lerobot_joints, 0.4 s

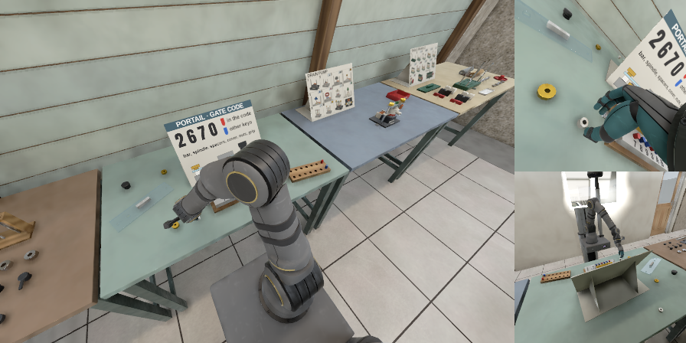R joints -3 21 28 127 -87 30 114, 446 151 50, 0 0 -100, 98 -17 0, 34, tips 13 15 105, 20 62 105, 5 63 105. Torso joints 517. Base. Camera 8 120 688, 59 -33 -74, -49 -87 0
{"j1.pos": -3.1, "j2.pos": 21.1, "j3.pos": 27.5, "j4.pos": 126.5, "j5.pos": -86.6, "j6.pos": 30.5, "j7.pos": 113.6, "grip.pos": 43, "thumb_x.pos": 12.8, "thumb_y.pos": 15.4, "thumb_z.pos": 104.9, "index_x.pos": 20.4, "index_y.pos": 62.0, "index_z.pos": 105.3, "middle_x.pos": 5.5, "middle_y.pos": 62.7, "middle_z.pos": 105.2, "t1.pos": 517.1, "forward.pos": 0.0, "left.pos": 0.0, "turn_left.pos": 0.0}

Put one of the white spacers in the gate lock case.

{"j1.pos": -5.5, "j2.pos": 27.8, "j3.pos": 25.0, "j4.pos": 126.2, "j5.pos": -99.2, "j6.pos": 31.5, "j7.pos": 126.0, "grip.pos": 27, "thumb_x.pos": 13.3, "thumb_y.pos": 25.8, "thumb_z.pos": 102.3, "index_x.pos": 19.8, "index_y.pos": 56.1, "index_z.pos": 103.8, "middle_x.pos": 5.5, "middle_y.pos": 56.9, "middle_z.pos": 103.6, "t1.pos": 517.1, "forward.pos": 0.1, "left.pos": 0.0, "turn_left.pos": 0.0}
